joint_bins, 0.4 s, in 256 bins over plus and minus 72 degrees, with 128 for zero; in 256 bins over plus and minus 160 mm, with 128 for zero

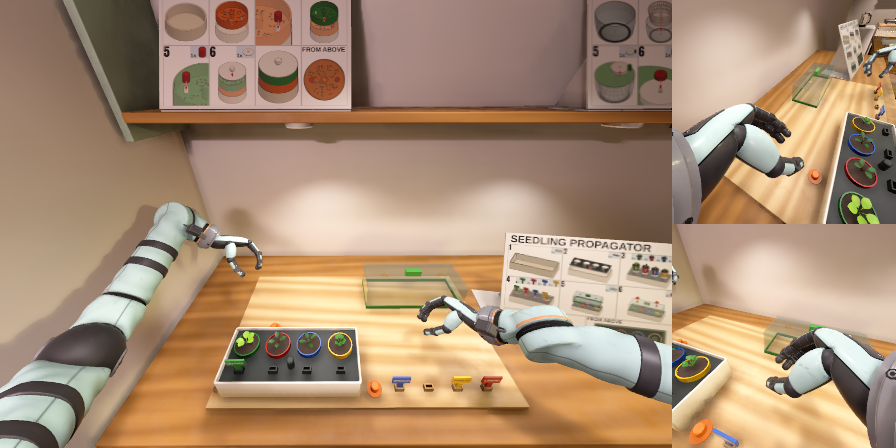R joints 37 84 -48 128 59 -32 94, 439 -198 155, 5 66 -75, 100 -3 3, 22, tips 13 22 104, 18 57 106, 3 57 105. L joints 59 37 -10 54 127 -119 30, 566 225 200, -48 -45 -76, -76 64 11, 32, tips 12 -17 104, 18 -61 105, 4 -62 105. Torso joints 302. Base. Camera 122 0 596, 86 0 -51, 0 -100 0

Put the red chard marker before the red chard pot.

127 155 114 127 156 162 86 69 128 128 128 128 128 128 128 128 128 128 128 128 127 128 128 128 102 128 128 128 128 128 128 128 128 128 128 128 128 128
